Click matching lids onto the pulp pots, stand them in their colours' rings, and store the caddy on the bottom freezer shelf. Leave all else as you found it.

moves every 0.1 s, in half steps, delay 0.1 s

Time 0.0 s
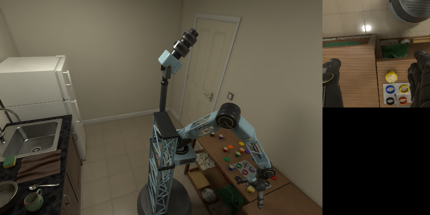C533 R685781405500600500475500597152t500408676i530590678m500590678r470590678e607630428

hold
R504502518t500503500i500497500m500497500r500497500
R510506544t500507500i500493500m500493500r500493500
R516508567t500510500i500490500m500490500r500490500
R519510582500502500500t500510499i500490499m500490499r500490499
R519512588t500509499i500490499m500490499r500490499
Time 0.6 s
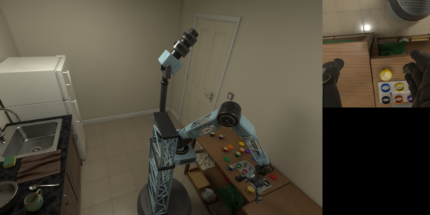C533 R687782415500600500475500597142t500416677i530581679m500581679r470581679e609629431

R521514592t500508500i500490500m500490500r500490500
R520512590t500507500i500490500m500490500r500490500
R520512590500502500500t500507500i500489500m500489500r500489500
R520510590t500507500i500489500m500489500r500489500
R522510589t500507499i500489500m500489500r500489500
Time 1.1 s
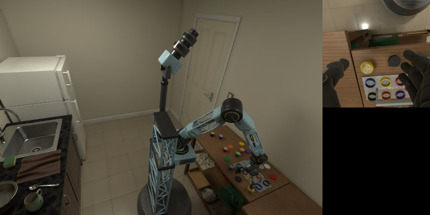C533 R693785438500600499477501597114t500427676i530565678m500565678r470565678e617628441

R520512590502502499500t500508499i500488500m500488500r500488500
R520514590t500509500i500488500m500488500r500488500
R520512590t500509500i500488500m500488500r500488500
R520512590t500510500i500495500m500495500r500495500
R520512590500502500500t500510500i500496500m500496500r500496500
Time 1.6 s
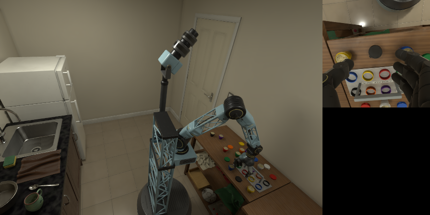C533 R698789462500600500478500598086t500439676i530548678m500548678r470548678e625629451

R520512590t500510500
R522512589t500510500
R522512589t500509499i500494499m500494499r500494499
R520512590502502499500t500501500i500499500m500499500r500499500
R518512591t500501500
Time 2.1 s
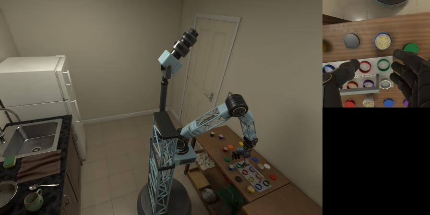C533 R704792486500600499479501598068t500452676i530543678m500543678r470543678e634632463

R520510590t500501500
R522512589
R520512590500502500500
R520512590
R520512590
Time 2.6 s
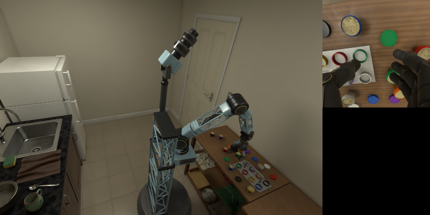C533 R709795510500600499481501598068t500453676i530544678m500544678r470544678e642637476

R521512587
R521512587502502499500
R520512590
R520512590
R520512590500502500500
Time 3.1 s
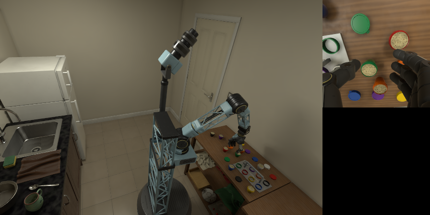C533 R715798533500600500482500598068t500453676i530544678m500544678r470544678e649643489

R520512590
R520512590
R518510580
R515508564
R510506540502502499500
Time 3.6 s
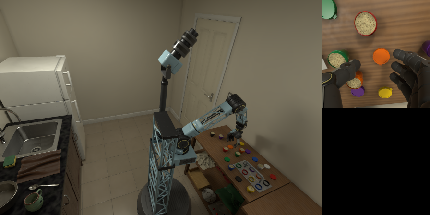C533 R720801556500600499483501599068t500453676i530544678m500544678r470544678e655651503

R506502517
hold
hold
R499502498
R499518498
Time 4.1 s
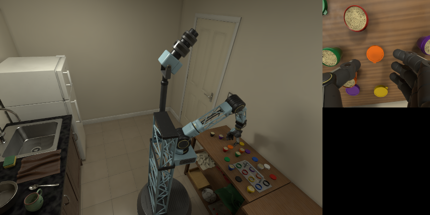C533 R721802560500600500484500599068t500453676i530544678m500544678r470544678e656653506

R501538497
R502554499
R502558499
R500550500
R500538500
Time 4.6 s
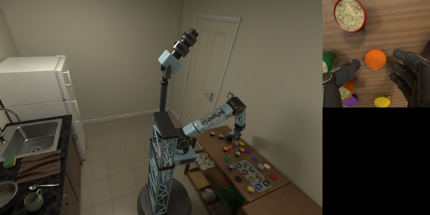C533 R721814559500600500484500599068t500453676i530544678m500544678r470544678e660659508

R500530500
R499526498
R501516497
hold
hold
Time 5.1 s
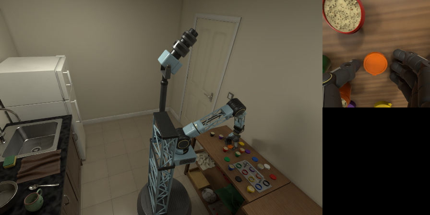C533 R721818559500600500484500599068t500453675i530545678m500544678r470544678e663663509

Rt500503500i500497500m500497500r500497500
R500514500t500507500i500493500m500493500r500493500
Rt500510500i500490500m500490500r500490500
Rt500502500i500500501m500500501r500500501
Rt500505500i500499500m500499500r500499500
Rt500506500i500498500m500499500r500499500
R499514498i500498500
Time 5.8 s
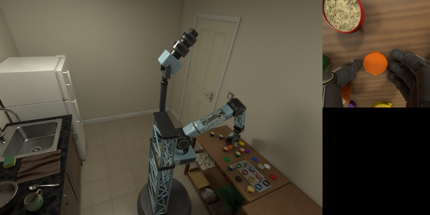C533 R721818559500600500484500599060t500456675i530540678m500540678r470540678e663663509

hold
hold
R499510498
R499486498
R501458497
R512422492t500504499i500497500m500497500r500497500
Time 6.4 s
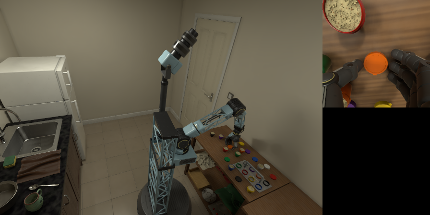C533 R721818559500600500484500599056t500460676i530539678m500539678r470539678e662662509

R525408484500502500500t500504499i500497500m500497500r500497500
R555430467500506500500t500502500
R564464461t500502501i500496500m500496500r500496500
R539490475t500501500i500499500m500499500r500499500
R510498493500502500500t500499500
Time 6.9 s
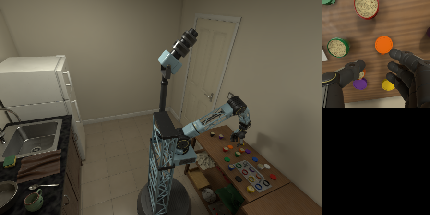C533 R731800553500600500486500599049t500464675i530536678m500536678r470535678e659656502

Rt500501500i500498500m500498500r500499500
Rt500502500i500499500m500499500
Rt500499500i500500501m500500501r500500501
Rt500500501i500500501m500500501r500500501
Rt500502500i500498500m500498500r500499500
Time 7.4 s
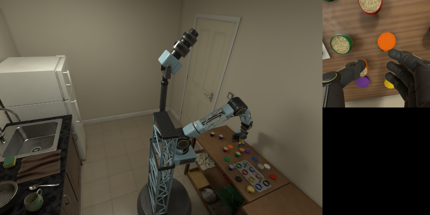C533 R732800553500600500487500599047t500465675i530535678m500534678r470534678e659656501

R485502509500498500500t500501500i500500499m500500499r500500499
R463506524500496500500t500495500i500505500m500505500r500505500
R451506532500496500500t500489500i500510500m500511500r500510500
R453506531500496500500t500488500i500510500m500510500r500510500
R469504519m500507500
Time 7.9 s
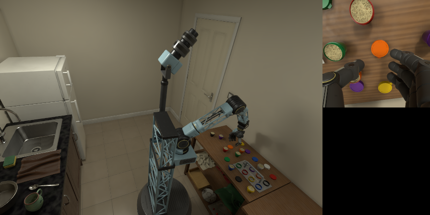C533 R724801557500600500485500599058t500459676i530540678m500540678r470540678e657654504

R486504509500498500500
R498500501
R499500498
hold
R500520500
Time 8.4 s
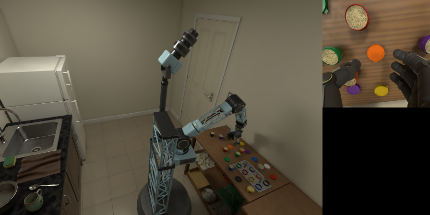C533 R721802559500600500484500599068t500453676i530544678m500545678r470545678e656653506

R497546499
R497562499
R498558501
R498550501
R500542500
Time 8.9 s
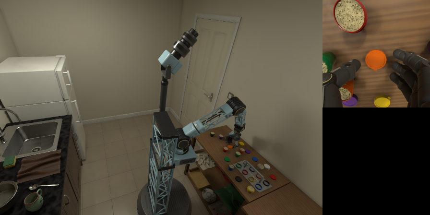C533 R721814559500600500484500599068t500453676i530545678m500545678r470545678e660659508

R499526498
R500510500
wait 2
R500504500t500503500i500498500m500498500r500498500
Rt500506500i500494500m500494500r500494500
Rt500509500i500491500m500491500r500491500
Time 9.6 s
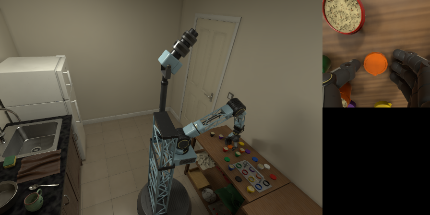C533 R721818559500600500484500599068t500453676i530544678m500545678r470544678e662662509

Rt500503500i500499500m500499500r500499500
Rt500504500i500499500m500498500r500499500
R500506500t500506499i500498500m500498500r500498500
Rm500497500
hold
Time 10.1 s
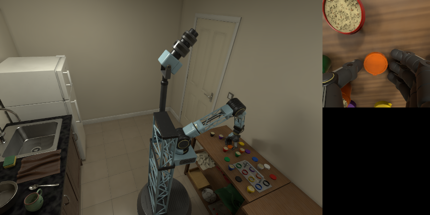C533 R721818559500600500484500599057t500459675i530539678m500540678r470538678e662662509

Rt500504500i500497500m500497500r500497500
R501500497m500497500
R499478498t500503500
R501450497t500503500i500497500m500496500r500497500
R514422491t500503500m500495500
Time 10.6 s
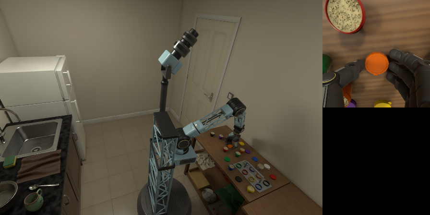C533 R721815559500600500484500599052t500463675i530536678m500538678r470535678e662662509

R529416482t500504500
R557434466i500498500r500498500
R581460451t500504499m500495499
R591478444t500504499i500498500m500494499r500498500
R590482447
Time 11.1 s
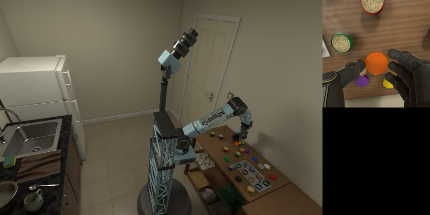C533 R734799551500600500484500599051t500464676i530533678m500538679r470532678e659656501

R571486458t500504499
R550490470i500499500m500493499
R525496484
hold
hold
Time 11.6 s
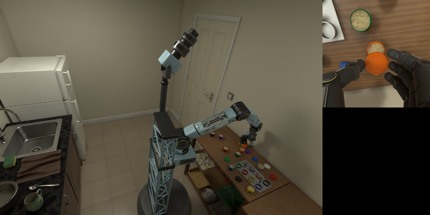C533 R748796543500600500484500599050t500464675i530531678m500538679r470531678e665663495

hold
R489516496
R480532494
R480536494
R487530495
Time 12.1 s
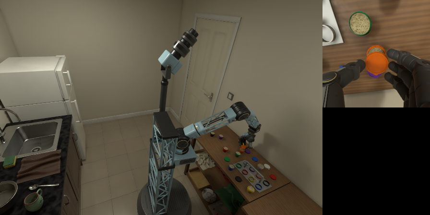C533 R746801542500600500484500599050t500464675i530531678m500538679r470531678e665663495

R492528497
R497528499
R500528500
R500524500
R500512500
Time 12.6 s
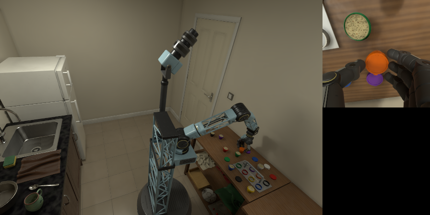C533 R744808542500600500484500599051t500464675i530531678m500538678r470531678e666666496

R500508500
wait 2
R499508498t500508499i500498500m500492499r500498500
R500510496t500519495i500492498m500486497r500492498
Rt500531489i500486496m500479495r500486496
Rt500534487i500485495m500475494r500485495
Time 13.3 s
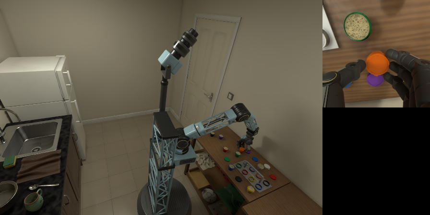C533 R744809541500600500484500599049t500466675i530527677m500539678r470527677e667666496

Rt500533487i500488496m500470492r500488496
Rr500489497
Ri500489497m500469492
hold
R500510500
R500516500
R499520498
R499524498
R500526500t500533487m500473494
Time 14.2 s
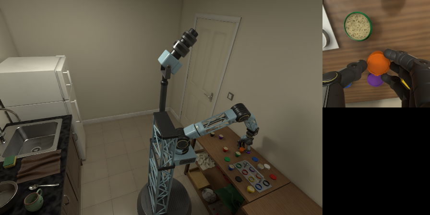C533 R745809541501600500484500599048t500468674i530524676m500540678r470523676e667667496

hold
hold
R500522500t500515495i500494498m500489498r500495498
R500520500t500499500i500499500m500499500r500499500
R500518500t500501500i500499500m500499500r500499500
R499514498t500498501i500504502m500499500r500505502
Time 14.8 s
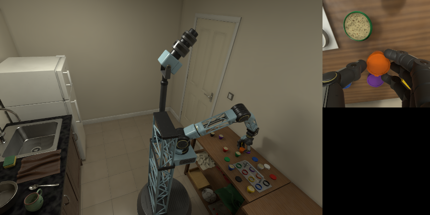C533 R745810541500600501483499599051t500466674i530525676m500541678r470523676e667667495

R499508498t500503501i500503502m500497500r500503502
Rt500507500i500500501m500496500r500500501
Rt500508499i500497500m500495500r500497500
Rm500495499r500496499
Rm500494499
Rt500504499i500498499m500495499r500499499
R500496500i500499500r500498500
R500474500t500508498i500497499m500494499r500496499
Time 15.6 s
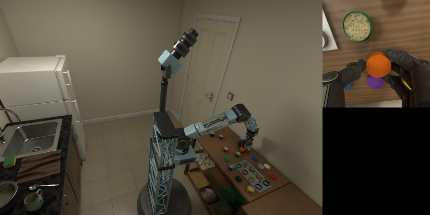C533 R745811541500600500484500599052t500467675i530527678m500541678r470525677e668667496

R500446496t500511497i500495499m500492499r500495499
R503430468
R507432435
R511452406r500495498
R510470396
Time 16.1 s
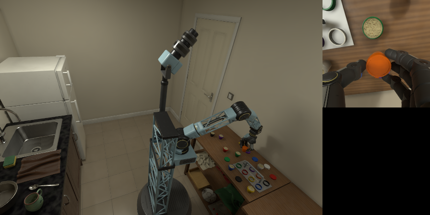C533 R746797532501600500484500599051t500467675i530527678m500541678r470525677e663660491

R511480391
R512480390
R512482388
R512484388
R512486388
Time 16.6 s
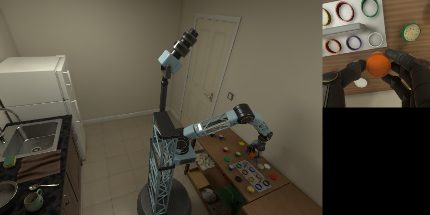C533 R749791503500600500484500599051t500467675i530527678m500541678r470524677e659655475

R514488389
R512490390
R512492395
R508494414
R507496439
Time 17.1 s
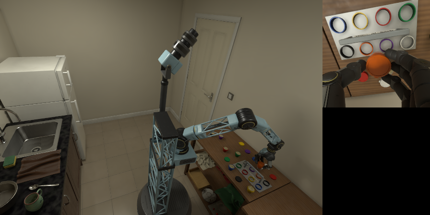C533 R752789477500600501484500599051t500467675i530527678m500541678r470524677e657655460

R503496470
hold
hold
hold
R499522494
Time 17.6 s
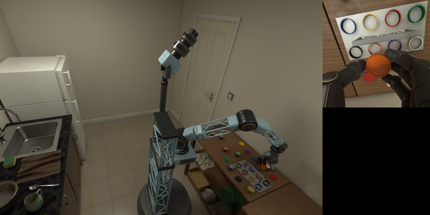C533 R752788469500600500484500599051t500467675i530526678m500541678r470524677e656656456

R501546488
R501566488
R501568493
R499560498
R500546500
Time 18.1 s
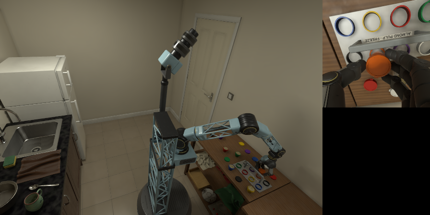C533 R753802467500600500484500599051t500467675i530526678m500541678r470524677e660662455

R500534500
R500526500
R500514500
hold
hold
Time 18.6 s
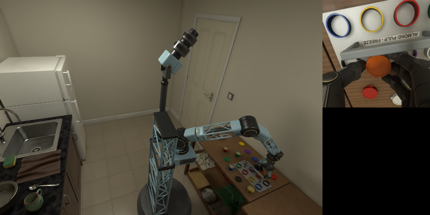C533 R753809467500600500484500599051t500467675i530526678m500541678r470524677e663667455

R500502500
Rt500508498i500497500m500494500r500496499
R498502501t500503500i500499500m500498500r500499500
R499500503t500499500i500501500m500501500r500501500
hold
R499500503t500499500i500501500m500501500r500501500
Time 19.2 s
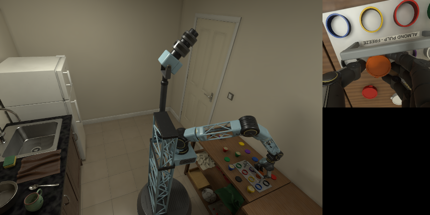C533 R753809467500600500484500599053t500466676i530527678m500542678r470525677e663667455

R499500503i500501500m500501500r500501500
R499498503t500497500i500504500m500503500r500503500
R499486503t500492500i500511500m500506500r500511500
R499466503t500490500i500514500m500506500r500517500
R502432504t500494500i500510500m500504500r500512501
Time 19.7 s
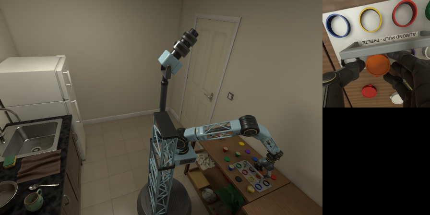C533 R753807467500600500484500599062t500461676i530534678m500547678r470532677e663666455

R503410512m500501500e472458502
R508426545500502500500i500501500m500499500
R512460583m500498500
R516492610499502503500m500497500
R518506618498504501500m500497500
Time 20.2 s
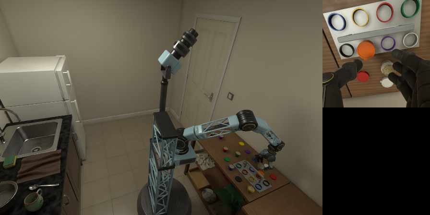C533 R754791480500600500485500599067t500457675i530541678m500548678r470541678e659658459

R519514615500504500500m500496500
R519518615500504500500
R518522613500504500500m500497500
R517522616502504499500m500497500
R516520614502504499500
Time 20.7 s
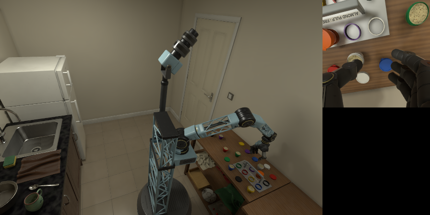C533 R759795510500600500489500599063t500457675i530541678m500543678r470541678e666664477

R518518613m500498500
R516520614500502500500
R516520610499504498500
R513516589
R509510562502502499500
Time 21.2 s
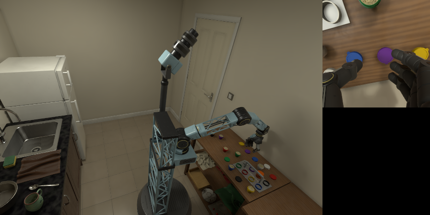C533 R764801539500600499492501600061t500457675i530541678m500541678r470541678e671675495

R506504531
hold
R500500500
hold
R500504500t500498500i500502500m500501500r500502500
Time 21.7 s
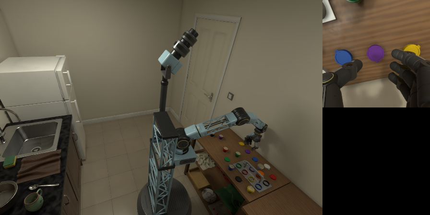C533 R765802545500600500492500600061t500457675i530541678m500541678r470541678e673678501

R498526501t500496500i500504500m500504500r500504500
R497552499
R499562498
R499556498m500501500
R497546499
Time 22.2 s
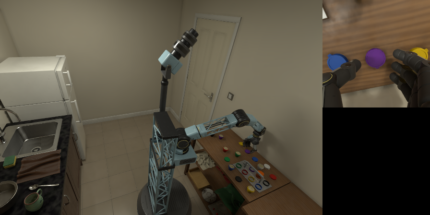C533 R764812545499600500492500600068t500454675i530544678m500545678r470544678e675683501

R497538499
R500522500
hold
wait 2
R499504498t500503500i500497500m500496500r500497500
Rt500507500i500493500m500493500r500493500
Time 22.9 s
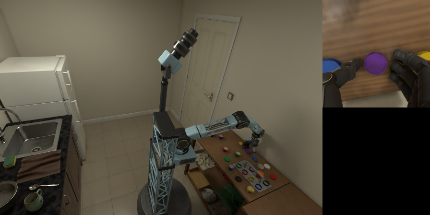C533 R764818545500600501492499600068t500454675i530545678m500545678r470544678e676687502

Rt500510500i500490500m500489500r500490500
Rt500501500i500499500m500499500r500499500
Rt500505500i500498500m500498500r500498500
Rt500506500i500498500m500497500r500498500
hold
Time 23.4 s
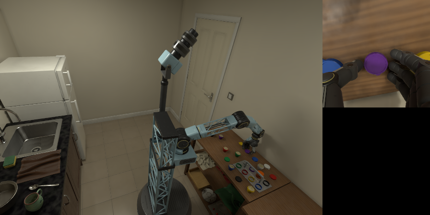C533 R764818545500600500492500600056t500459676i530538678m500539678r470538678e676687502

hold
Rt500505500i500497500m500496500r500497500
R498502501
R495480504
R487458510t500505499i500498500m500494499r500498500
R464448532i500498500r500498500
